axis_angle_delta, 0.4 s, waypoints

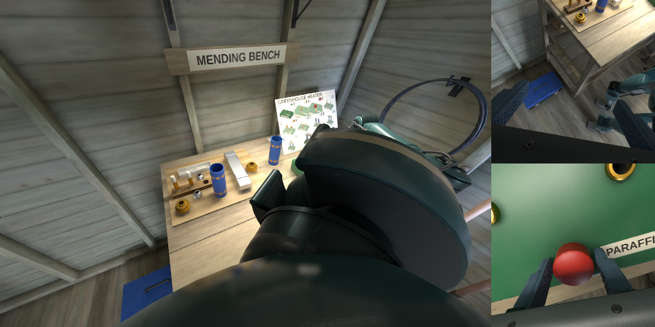R 5 -747 91, 0 0 -100, -67 -74 0, 55. L 377 246 345, 16 -67 -73, -98 -20 -2, 110. Base. Head -57 41. Camera 75 -71 578, 41 -63 -66, -84 -54 0

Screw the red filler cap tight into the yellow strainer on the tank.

right position: 0.0 0.0 0.0; rotation: 0.00 0.00 1.00 51.8
left position: 0.0 0.0 0.0
base: 0.0 0.0 0.0
